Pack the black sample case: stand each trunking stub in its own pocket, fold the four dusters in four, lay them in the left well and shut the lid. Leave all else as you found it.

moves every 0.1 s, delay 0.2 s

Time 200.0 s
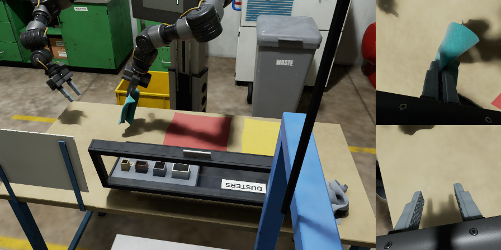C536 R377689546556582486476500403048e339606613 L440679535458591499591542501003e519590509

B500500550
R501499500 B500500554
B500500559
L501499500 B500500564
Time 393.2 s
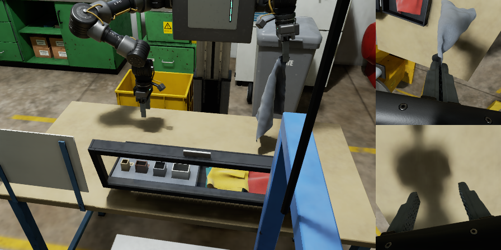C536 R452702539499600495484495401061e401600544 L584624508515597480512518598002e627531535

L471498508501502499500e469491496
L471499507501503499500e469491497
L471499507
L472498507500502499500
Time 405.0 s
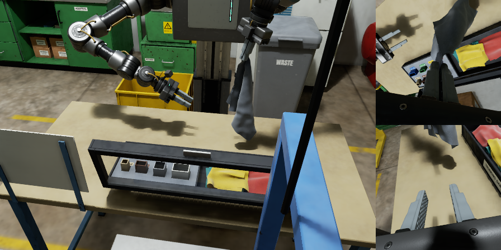C536 R505681528587544479477499403031e390624563 L549622508474596503554517417002e626541526

R514495497498503494500 L500500499500514500500
R514495497499503494500 L500500499500514500500
R514496497499502494500 L500500499500513500500e495497500
R512497497498502494500 L500500499500512500500
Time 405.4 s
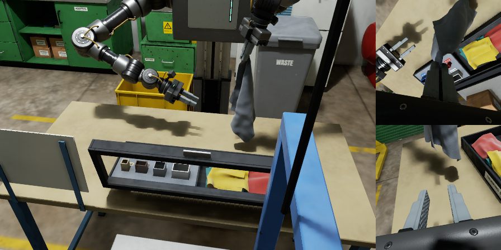C536 R510680527590537476474500403030e393630563 L549622507475596507538517409002e624541525

R510496498498502495500 L500499499500511500500
R509497499499501496500 L500500499500509500500
R508497498499501497500 L500500499500507500500
R506499499500501497500 L500500499500506500500
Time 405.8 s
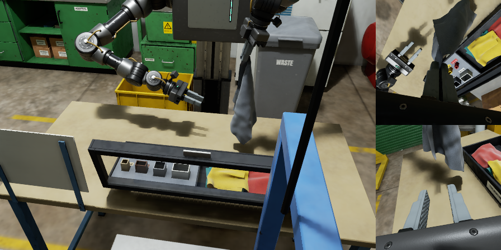C536 R515678526592529473472500404030e395634563 L549622507476596511523517404002e622540525

R505499499500501498500 L500500500500505500500
L500500500500503500500
R502499500499500499500
hold
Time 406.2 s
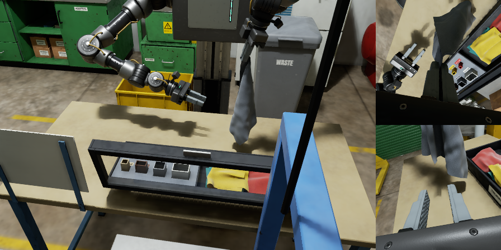C536 R517678525592527472471500404030e397636563 L548622506477596513517517403002e621540525

hold
hold
hold
hold
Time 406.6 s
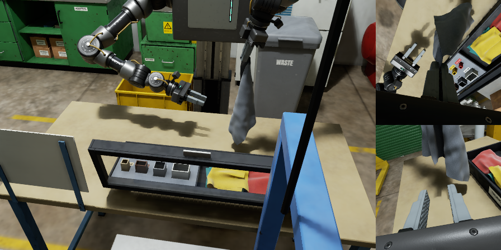C536 R517678525592526472471500404030e397637563 L549622506477596513517517403002e621540525

hold
L500500501500501500500
hold
hold
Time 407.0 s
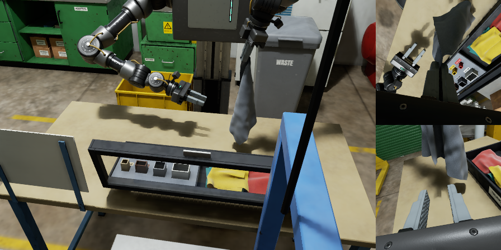C536 R517678525592526472471500404030e397637563 L548622506477596513516517403002e621540525

hold
R502499500500502500500
R506498501500504500500
R512497502500507500500
R516496501500510500497
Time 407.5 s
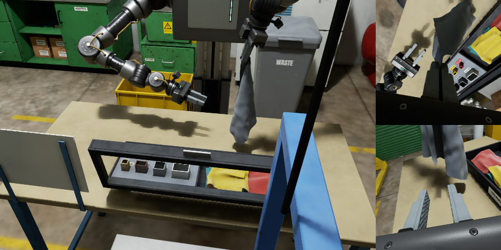C536 R518678525592526470468500405030e397638563 L548622506477596513516517403002e621540525

R518496502500512500500
R519495502500513500500e519524501
R519495502500513500500
R519495502500513500500
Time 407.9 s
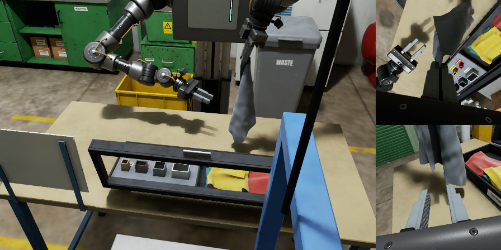C536 R526676526585526454452500412027e403646564 L548622506477596513516517403002e621540525

R519496502500513500500
R519495503500513500500
R519495503499513500497
R519495503499513500500
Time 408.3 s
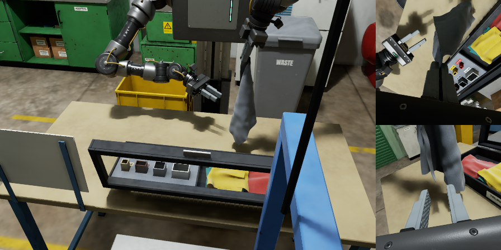C536 R533674527576526441439500421027e415660567 L548622506477596513516517403002e621540525

R518495502500513500500
R516496502500512500500
R512497502500509500500
R508498501499506500500e528515517
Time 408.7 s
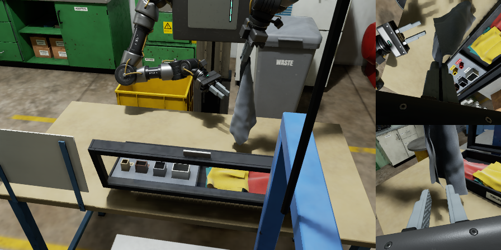C536 R541672528565527429426500433024e434676579 L549622506477596513516517403002e621540525

hold
hold
R499500500500501500500
R500500500
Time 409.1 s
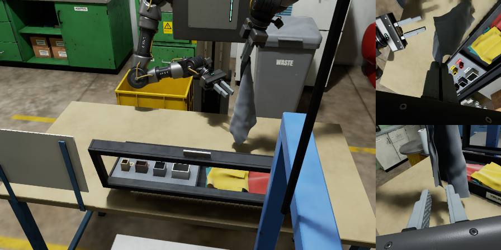C536 R543672528561526425423500436024e441680583 L549622506477596513516517403002e621540525

hold
hold
hold
hold
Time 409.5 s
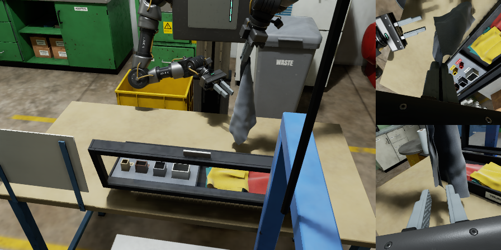C536 R543672528561526425422500437024e442680583 L549622506477596513516517403002e621540525

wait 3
R500500500500500500496
R502501499
R504502497500500500492
R507502495
R509503493
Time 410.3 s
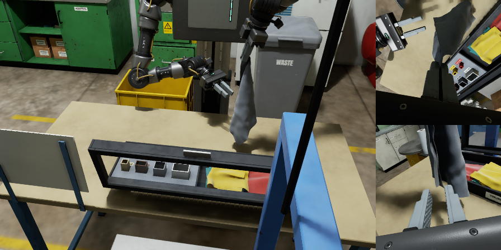C536 R543672528561526425422500437016e443680583 L548622507477596513516517403002e621540525

R510503493
R509503492
R507503492
R507503492
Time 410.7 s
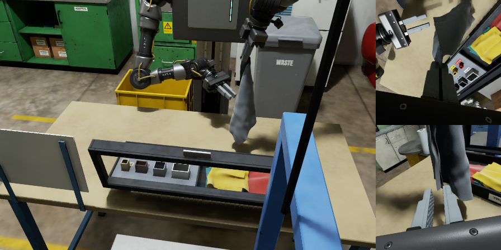C536 R547673525561526425422500437016e445680580 L549622506477596513516517403002e621540525

R507503492
R506503492
R505502494
R503501496
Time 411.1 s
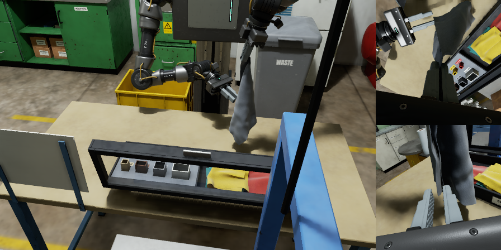C536 R550675522561526425422500437016e447679577 L548622506477596513516517403002e621540525

R502500498
hold
R500500500
hold
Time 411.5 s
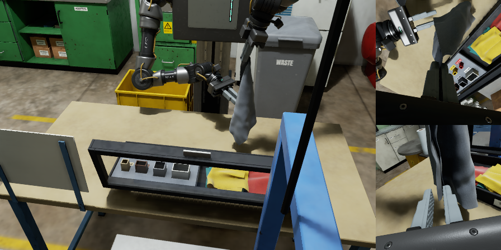C536 R551675520561526425422500437016e448679576 L549622506477596513516517403002e621540525

hold
R500500500500500500484
hold
hold
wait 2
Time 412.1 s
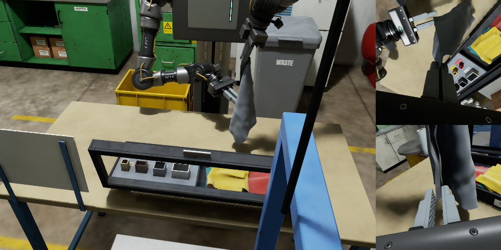C536 R551675520561526425422500437002e448679576 L549622506477596513516517403002e621540525

hold
hold
hold
hold
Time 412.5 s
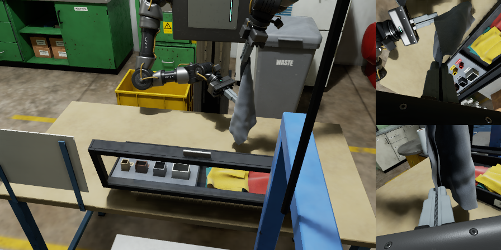C536 R551675520561526425422500437002e448679576 L549622506477596513516517403002e621540525

R498499501500499500500e497497495 L500500500500499500500
R497498501501499501500 L500500500500497500500
R494497501502498501500 L500500500500495500500
R492495502502497502500 L500500500499493500500
R489494503502496503500 L500501500499491500500
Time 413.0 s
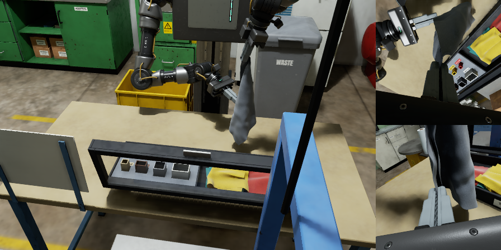C536 R550675520561527426423500436002e446677574 L549622506477596512519517403002e622540525

R487492503503495503500 L500501500499489500500
R485491503504494504500 L501501500499487500500
R484490503504493504500 L501501500499486499500
R483489504504493504500 L501502500500485499500
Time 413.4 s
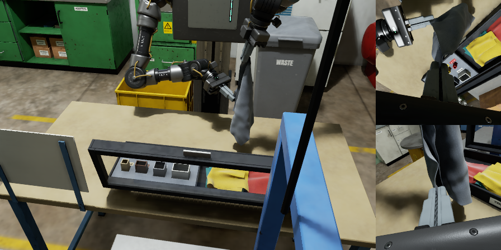C536 R545672521564532431427499432002e437671568 L549623506475597508532516407002e624541525

R483490505505493504500 L501502500500485500500
R483490505505493505500 L501501500499485500500e502497503
R483491504505493505500 L501501500499485499500
R483491503505493505500 L500502500499485499500
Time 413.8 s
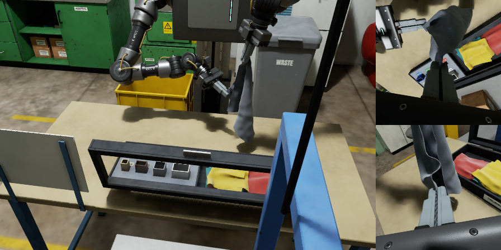C536 R539667523568540439433500426002e423654554 L549623506475597502551515416002e625541526

R483492502505494505500 L500502500499485499500
R483492501504494506500 L500502500499485499500
R485492500504494506500e493437476 L500502499499485500500
R486492499504495506500e495440480 L500503499499485500500
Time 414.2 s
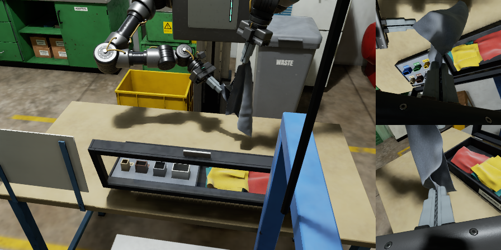C536 R532663524570548447440500420002e416629541 L549624506477597495569513428002e624540526

R486492498504495506500 L500503500500485499500
R486492498504495506500 L499503500500485499500
R486492498504496506500 L499503500500485499500
R486492498503496506500 L499503499499485499500
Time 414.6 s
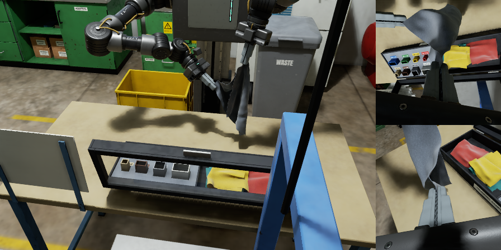C536 R526660523569556454446499416002e414608536 L549626506479597490583512445002e622539525

R487492498503495506500 L499502499499485499500
R487492498504495506500 L499502499500485499500
R486491497504496505500 L499503500500485499500e489495500
R486491497503496505500 L499503500500485499500
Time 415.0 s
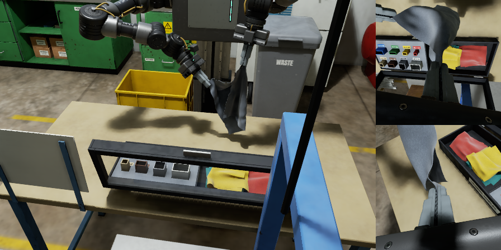C536 R520657522567563461451499413002e412593535 L549627505483597485593511464002e618538525

R486491497503495505500 L499503500499485499500
R487492498503495506500 L499503499499485499500
R487492497503496506500 L500503499500485499500
R488493497503496506500 L500503499500485499500
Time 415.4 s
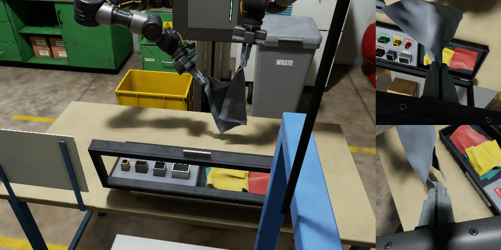C536 R513653521564571470457500410002e409583538 L548628505488597481599509488002e613537524

R488493496503496506500 L499504499500485499500
R489494496502496506500 L498504498500485499500
R488494496502496506500 L498503497500485499500e486497499
R489495495502496506500 L498504498500485499500
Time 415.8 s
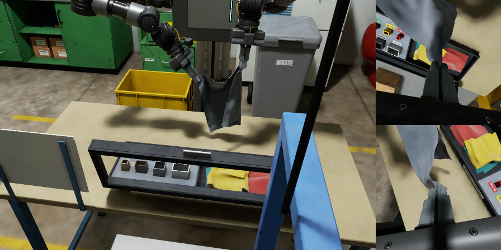C536 R509650519560576475462500408002e408576540 L548630505493598479599508506002e608537523

R489495495502496507500 L498504498500485499500
R490496495502496507500e507482501 L498504498500485499500
R490495495502496507500 L498504497501485499500
R489495495502496507500 L498504497501485499500
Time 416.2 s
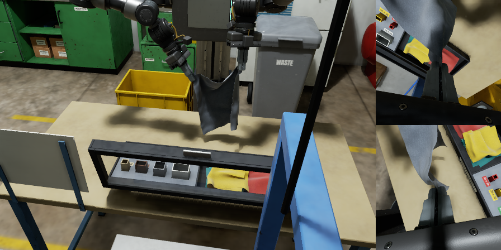C536 R504648517554582480467499406002e410569541 L547631504499598479596507528002e602536522

R489495494502496507500 L498504497500485499500
R489496495502497506500 L498504498500485499500
R489496495502497506500 L498504498500485499500
R489495495502496507500 L497504497500485499500
